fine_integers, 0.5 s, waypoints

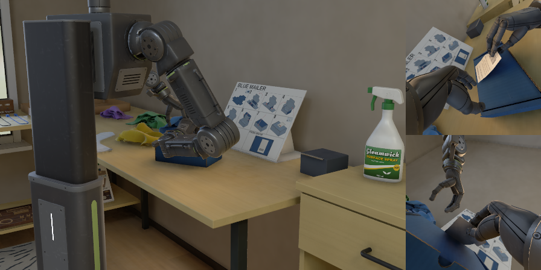R 451 -28 118, 85 22 -47, 47 7 88, 0, tips 13 34 104, 18 42 105, 4 43 105, -10 39 101, -23 40 92. L 505 76 129, -1 1 -100, -45 89 1, 40, tips 13 -13 105, 17 -66 106, 3 -66 105, -11 -67 102, -23 -68 92. Base. Camera -928 -1033 478, 81 55 -21, 56 -83 0
45145,-2834,11785,14301,17617,10978,0,1318,3380,10384,1796,4189,10529,403,4262,10493,-1021,3942,10096,-2292,4014,9170,50471,7612,12865,7203,-30542,-124,4016,1299,-1289,10450,1746,-6569,10559,335,-6562,10539,-1085,-6668,10186,-2304,-6780,9195,0,0,0

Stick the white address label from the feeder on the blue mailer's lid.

44078,-3127,8992,14309,17627,10959,0,1588,4576,9950,1708,3346,10185,410,3850,10279,-1025,3947,10082,-2292,4005,9167,51630,413,11928,7215,-30535,-123,3946,1287,-1294,10453,1735,-6572,10579,339,-6479,10565,-1103,-6671,10235,-2298,-6795,9193,21,42,-6
